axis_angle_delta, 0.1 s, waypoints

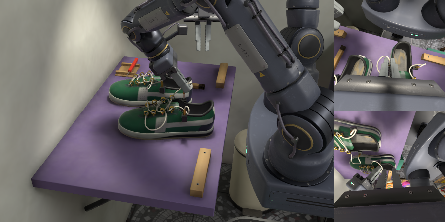R 334 -124 205, -9 45 -89, -98 -19 1, 13. L 366 -29 121, -56 -11 -82, -19 98 0, 5. Base. Camera 210 913 645, 18 -82 -54, -98 -22 0

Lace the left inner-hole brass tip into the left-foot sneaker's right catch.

right position: 0.0 0.0 0.0; rotation: 0.63 0.78 -0.08 0.9
left position: 0.0 -0.1 -0.6; gripper: 0.0
base: 0.0 -0.1 0.0
